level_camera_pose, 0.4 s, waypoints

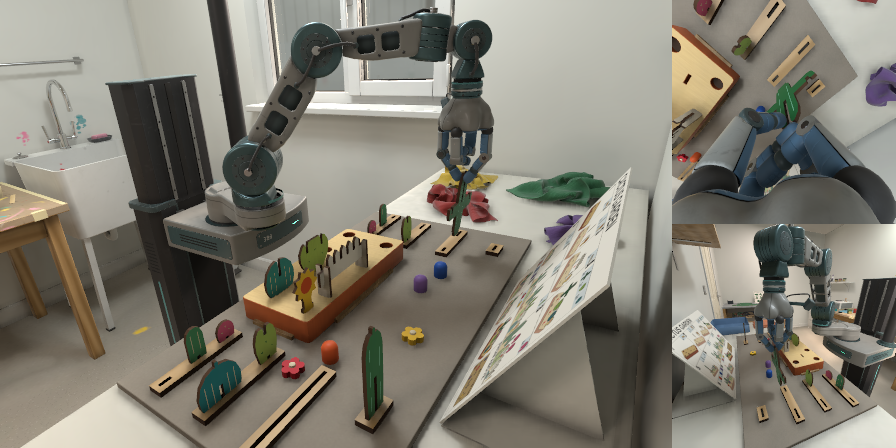R 254 266 863, 0 100 -1, 82 -1 -58, 1, tips 0 -9 157, -23 0 96, 0 11 159, 16 0 126. Base. Camera 477, -2 39 92, 100 6 0
R563566466500600499582499442001t500500500i500500500m500500500r500500500 B500500500

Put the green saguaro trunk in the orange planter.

R522563462500600500582501442000t500506497i499500503m500492496r503500496
